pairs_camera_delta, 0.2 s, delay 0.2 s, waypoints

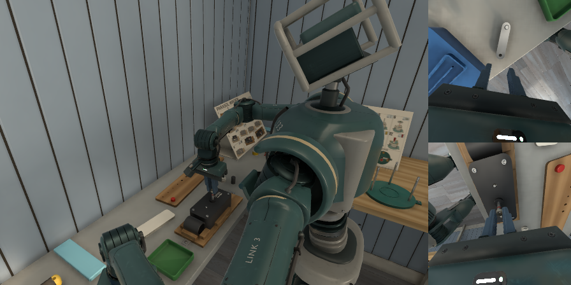R -7 165 880, 9 83 55, -84 -23 48, 14. L -178 380 554, -1 90 43, 100 -3 7, 35. Base. Camera 1494, 1 -90 -43

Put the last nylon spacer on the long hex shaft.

R: position x=+0 y=+11 z=+5 rotation rx=+0.0 ry=+0.0 rz=+0.1 grip=-14 | L: position x=+1 y=-1 z=+0 | base forward=+0 left=+0 turn_left=+0.0
